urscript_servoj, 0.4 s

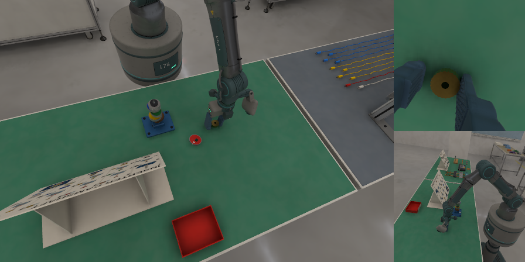R joints 2 46 103 0 31 16, 576 -15 12, -1 0 -100, 30 95 0, 43. Torso joints 204. Base. Camera 828 -401 746, -33 34 -88, 62 78 7
servoj([0.0268, 0.8019, 1.8031, -0.0016, 0.5394, 0.2788])
rq_move(134)
set_torso([0.204])
set_base([0.000, 0.000, 0.0000])

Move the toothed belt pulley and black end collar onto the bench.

servoj([0.0287, 0.7384, 1.8169, -0.0010, 0.5897, 0.2764])
rq_move(100)
